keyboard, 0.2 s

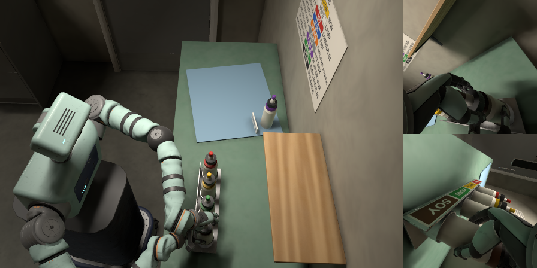R 15 1210 363, 84 53 -7, 9 0 100, 50, tips 12 7 105, 19 70 106, 4 70 105. L 19 1129 361, -1 100 -1, -86 -1 -52, 50, tips 13 -8 105, 20 -70 106, 6 -70 106. Base. Camera 1306, 0 83 55, 100 0 0

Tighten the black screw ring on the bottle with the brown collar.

R> x15 L> s1 q2 x1 thumb 0 -1 0
